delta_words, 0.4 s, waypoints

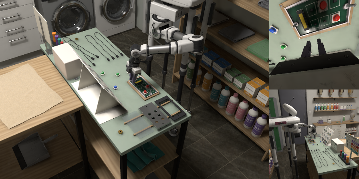R 5 1214 1416, -8 100 -3, 50 1 -87, 23. Base. Camera 1287, 1 68 74, 100 -2 0

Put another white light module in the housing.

R left 103 down 7 near 3 tipnear 1 cw 5 tipleft 3 B500500500
